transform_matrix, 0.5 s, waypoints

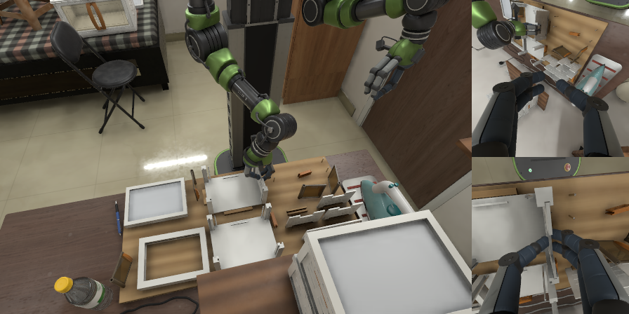R 386 -104 102, 0 15 -99, 0 99 15, 0, tips 0 -9 144, 12 7 146, -12 7 146. L 355 213 379, 33 -57 -75, -8 78 -62, 17, tips 0 18 145, 12 -16 147, -12 -16 147. Base. Camera 830 -273 842, -59 11 -80, 20 98 -1
right matrix: -1.000 0.005 0.003 0.386 0.005 0.989 0.146 -0.104 -0.002 0.146 -0.989 0.102; gripper: 0.000; thumb: 0.000 -0.009 0.144; index: 0.012 0.007 0.146; middle: -0.012 0.007 0.146
left matrix: -0.942 -0.076 0.328 0.355 -0.261 0.781 -0.568 0.213 -0.213 -0.620 -0.755 0.379; gripper: 0.017; thumb: 0.000 0.018 0.145; index: 0.012 -0.016 0.147; middle: -0.012 -0.016 0.147
base: 0.000 0.000 0.000

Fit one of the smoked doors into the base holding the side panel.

right matrix: -1.000 0.005 0.002 0.386 0.005 0.989 0.146 -0.104 -0.002 0.146 -0.989 0.102; gripper: 0.011; thumb: 0.000 -0.014 0.145; index: 0.012 0.013 0.146; middle: -0.012 0.013 0.146
left matrix: -0.942 -0.076 0.328 0.355 -0.261 0.781 -0.568 0.213 -0.212 -0.620 -0.755 0.378
